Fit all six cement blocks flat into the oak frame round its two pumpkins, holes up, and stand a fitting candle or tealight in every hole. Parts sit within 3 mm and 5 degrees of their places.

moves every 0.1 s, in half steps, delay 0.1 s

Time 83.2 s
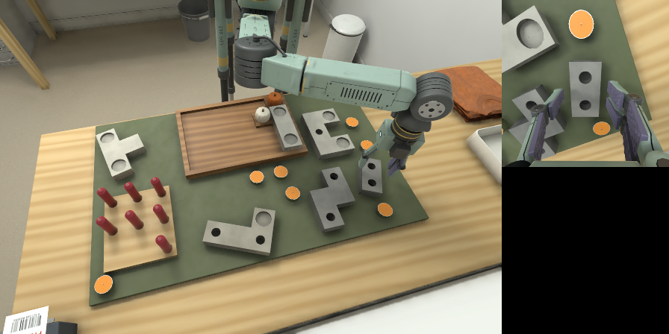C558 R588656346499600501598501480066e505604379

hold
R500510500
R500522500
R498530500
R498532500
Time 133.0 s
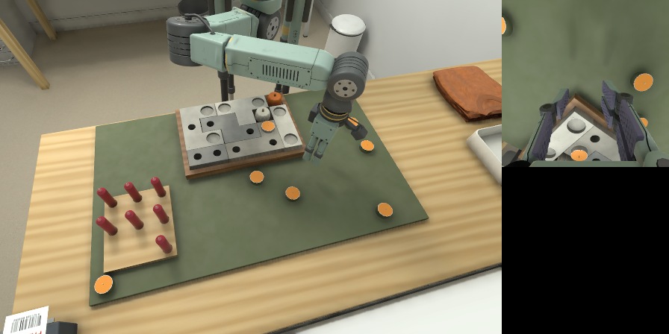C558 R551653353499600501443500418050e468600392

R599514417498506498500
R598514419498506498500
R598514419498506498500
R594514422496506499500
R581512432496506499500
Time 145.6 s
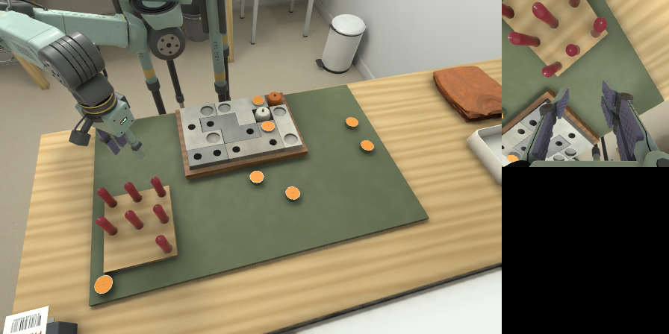C558 R432637342501600501409501542050e366597400

R484502375496492501500
R484500371498492502500
R484502371498492502500
R484508375496492501500
R484516375496492501500
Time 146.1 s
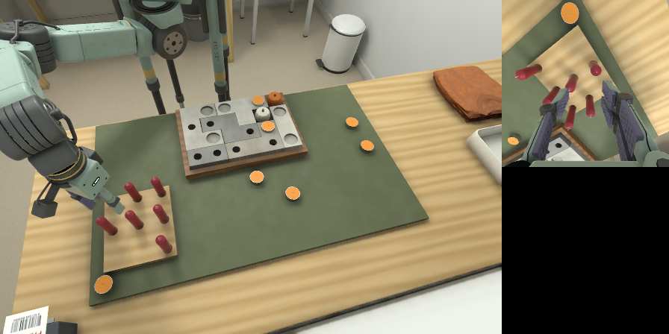C558 R427637304501600501406500534050e382599381

R485540381496492501500
R486562389496492503500
R490576413498494502500
R493578436498496500500
R494562460496496501500
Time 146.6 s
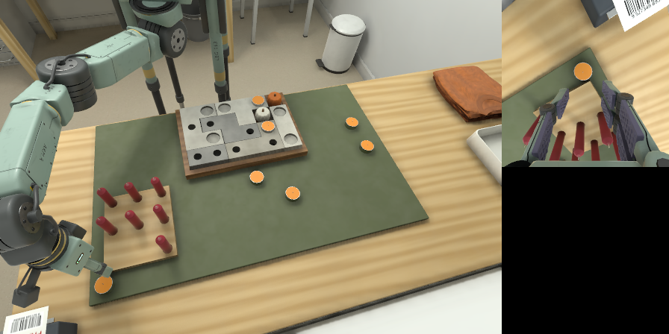C558 R424651276501600502404500528050e405608363

R497538482
R499518494
hold
hold
hold
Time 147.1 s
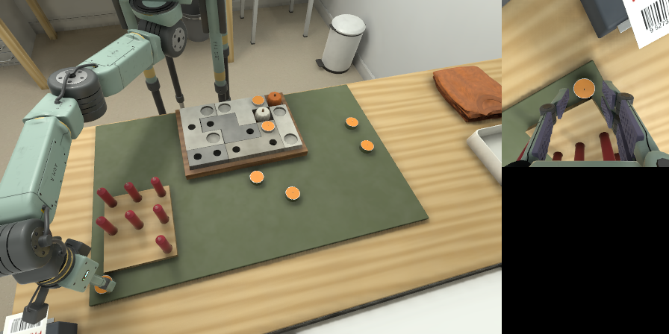C558 R423659273500600500404500527050e409613361

hold
hold
R502500498
hold
R502500500
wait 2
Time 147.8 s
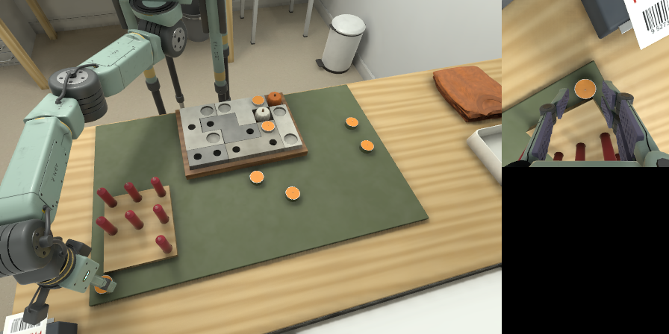C558 R424659273500600500404500527050e410613361

R500508500
R500518500
R500524500
R502526500
R500520500
R500514500500500500484
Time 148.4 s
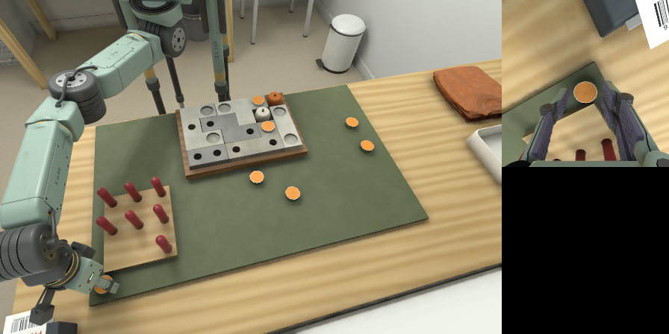C558 R424663272500600500404500527050e408615361

R500508500
R500504500
hold
hold
R500500500500500500496
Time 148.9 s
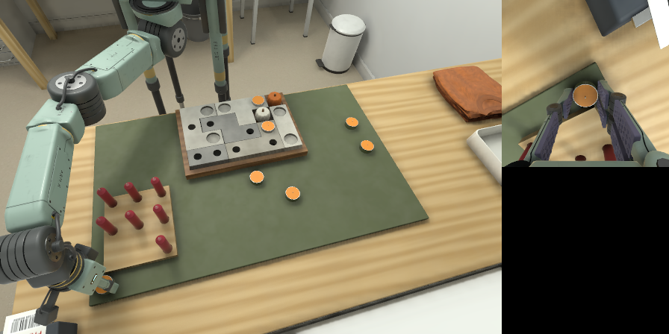C558 R424665272500600500404500527037e408616361

hold
hold
R500490500
R500478502
R507456509
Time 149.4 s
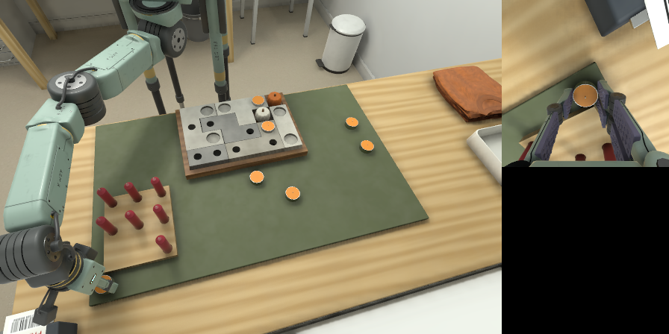C558 R424664272500600500404500527036e408616361

R517440518
R531430532
R545430548
R560430566
R566436580
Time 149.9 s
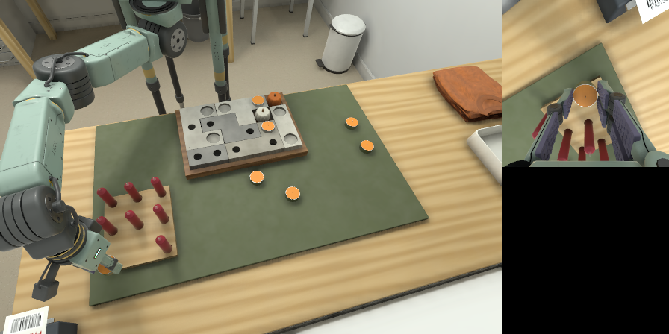C558 R432647281500600499404500527036e404607364

R567456585
R569472591
R565488590
R564496594
R558500595e476494518
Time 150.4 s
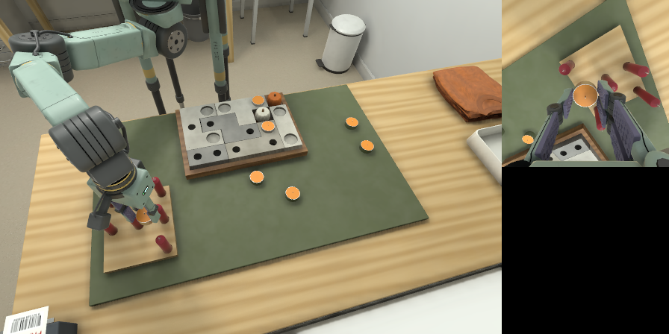C558 R448638303500600499404500526036e394599372

R556500595e480496515
R554502597e486494512
R552504598
R549508602
R545514601
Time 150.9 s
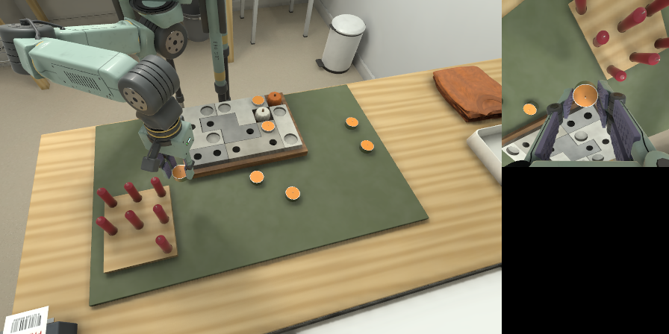C558 R465639332500600499404500527036e389597377

R543522601
R541528603
R534532598e500506498
R529532593e503532481
R525532575e503534479
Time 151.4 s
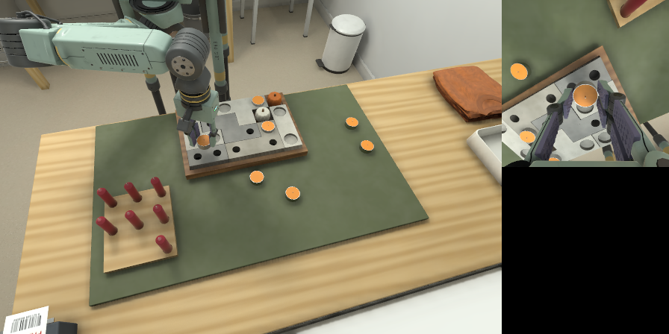C558 R475646360500600499404500527036e387595379

R517532552e504518487
R510528531e503512492
R504524516
R501518504
R500512500
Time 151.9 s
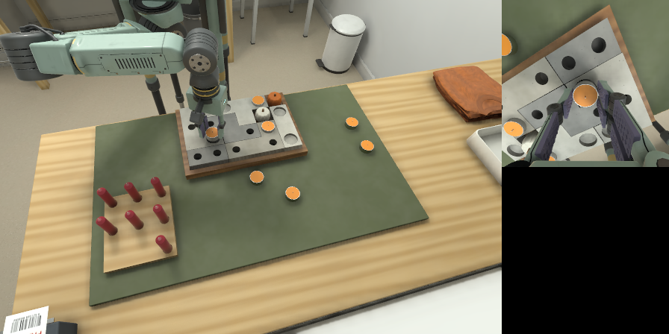C558 R478653370500600500404500527036e388600376

hold
hold
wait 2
R500500502498500502500
R500502502
R500506500
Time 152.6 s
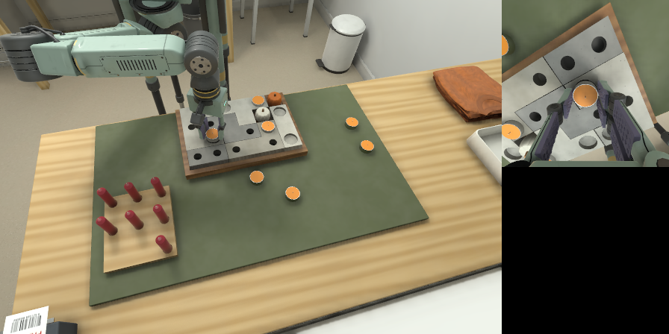C558 R478654370500600500404500527036e388600376

R500508500
R500508500
R500508500
R500508500
R500506500
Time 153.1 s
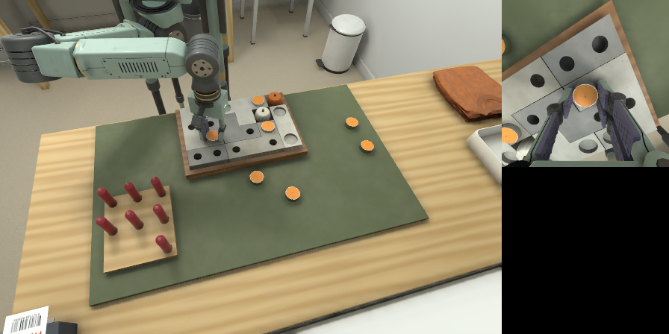C558 R478656370499600499404500527036e388600375

hold
hold
hold
R500500500500500500510
R500500500500500500507
hold
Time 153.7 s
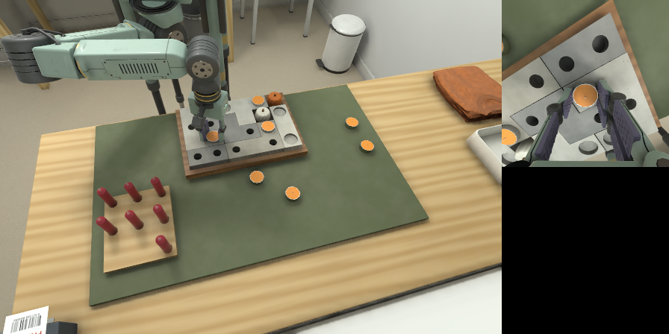C558 R478657370499600499404500527039e388601375

hold
hold
hold
R500488500
R502474498
R511466490500496500500
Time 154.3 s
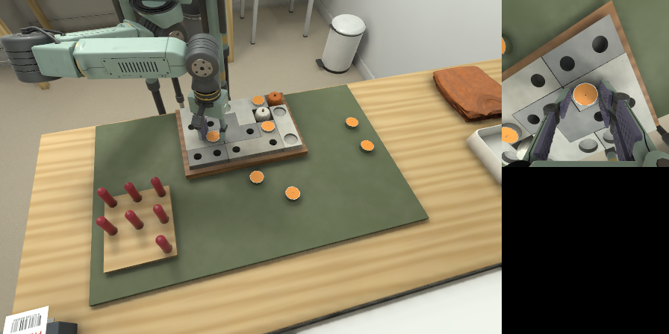C558 R478655370499600499404500527044e388600375

R522468481500492500506
R536482467500486500500
R550494455500480500500
R561500445500474500500
R568502438500472500500
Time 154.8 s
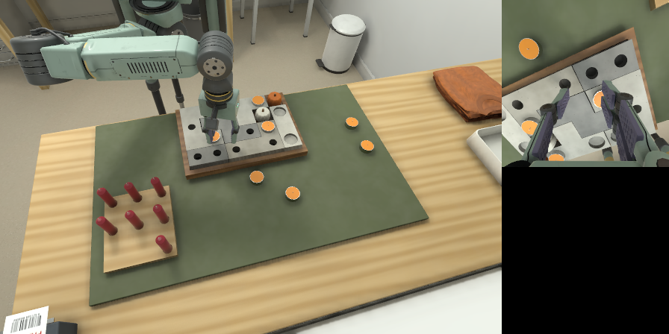C558 R487649362499600499401499514049e396598371

R570506438500472498500
R570512438500472498500e570524466
R561528445500476498500e562532469
R550540455500480498500
R534536469498486498500
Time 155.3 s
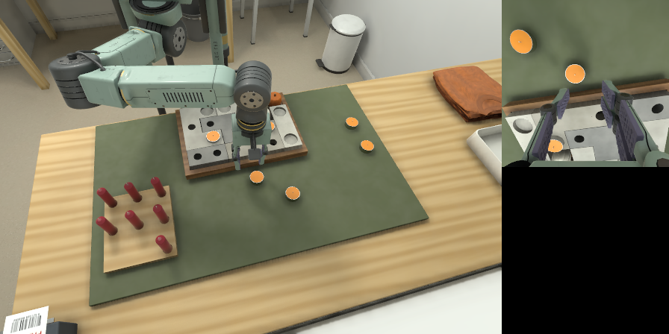C558 R505654346500600501401500489049e415604361

R520526481498492498500
R509514491498496500500
hold
hold
hold
